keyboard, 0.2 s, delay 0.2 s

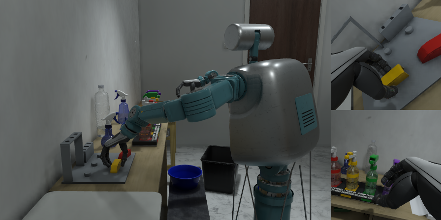R 97 275 1654, -42 77 -48, -91 -35 24, 32, tips 15 24 124, 21 70 125, 4 71 125. L -203 443 1074, 0 100 0, 100 0 -8, 36, tips 15 -21 124, 24 -72 125, 7 -73 126. Base. Camera 1225, 0 21 98, 100 2 0

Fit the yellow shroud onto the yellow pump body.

L> x6 thumb 0 -5 1 index 0 5 0 middle -1 5 0
